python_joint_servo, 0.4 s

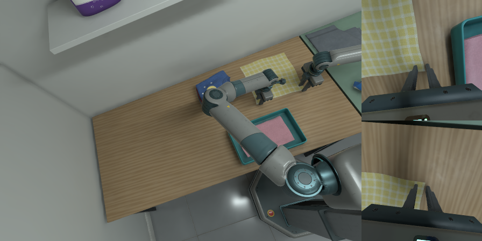R joints 81 34 -101 106 -104 76 -16, 569 -149 26, 2 0 -100, -100 0 -2, 28. L joints 87 28 -110 104 80 -70 -12, 568 112 25, 2 0 -100, -100 1 -2, 28. Torso joints 721. Base. Camera 74 494 1207, 40 9 -91, -24 -95 -20
right.servo_j([1.412, 0.596, -1.764, 1.846, -1.807, 1.330, -0.273])
right.gripper.move(0.028)
left.servo_j([1.517, 0.490, -1.913, 1.819, 1.402, -1.223, -0.207])
left.gripper.move(0.028)
torso.move(0.721)
base.move(0.000, 0.000, 0.000)

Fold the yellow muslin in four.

right.servo_j([1.393, 0.582, -1.764, 1.789, -1.786, 1.319, -0.318])
left.servo_j([1.496, 0.477, -1.912, 1.765, 1.418, -1.216, -0.249])
